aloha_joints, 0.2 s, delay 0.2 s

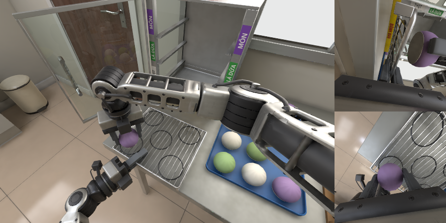R joints 71 -9 -83 73 -111 94 57, 391 124 81, 0 -1 -100, 39 -92 1, 62. L joints -27 -3 3 107 97 -51 -13, 359 77 30, 69 -72 1, -1 0 100, 5. Torso joints 397. Base. Head 0 47. Camera 120 0 490, 68 0 -73, 0 -100 0
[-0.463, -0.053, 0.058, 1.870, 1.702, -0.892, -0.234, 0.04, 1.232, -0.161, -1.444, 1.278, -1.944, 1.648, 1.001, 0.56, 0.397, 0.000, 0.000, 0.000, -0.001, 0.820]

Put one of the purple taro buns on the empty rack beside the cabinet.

[-0.463, -0.056, 0.060, 1.866, 1.712, -0.897, -0.244, 0.00, 1.220, -0.159, -1.453, 1.274, -1.953, 1.633, 0.997, 0.55, 0.397, 0.000, 0.000, 0.000, -0.004, 0.819]
